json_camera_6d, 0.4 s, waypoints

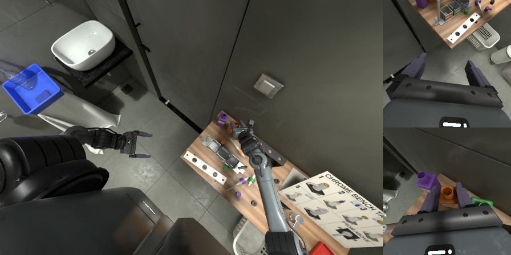R 259 -22 835, -5 -54 84, 100 -6 2, 43. L -217 92 721, 70 21 68, 0 96 -29, 94. Base. Camera 1816, 0 -32 -95
{"right": {"position": [0.259, -0.022, 0.835], "rotation": [-0.037, -0.838, -0.544, 0.998, -0.056, 0.018], "gripper": 0.043}, "left": {"position": [-0.217, 0.092, 0.721], "rotation": [0.713, -0.203, -0.671, -0.002, 0.957, -0.291], "gripper": 0.094}, "base": [0.000, 0.000, 0.000]}

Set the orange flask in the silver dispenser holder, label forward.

{"right": {"position": [0.260, -0.023, 0.838], "rotation": [-0.036, -0.838, -0.544, 0.998, -0.055, 0.018], "gripper": 0.016}, "left": {"position": [-0.216, 0.092, 0.722], "rotation": [0.713, -0.203, -0.671, -0.002, 0.957, -0.292], "gripper": 0.094}, "base": [0.000, 0.000, 0.000]}
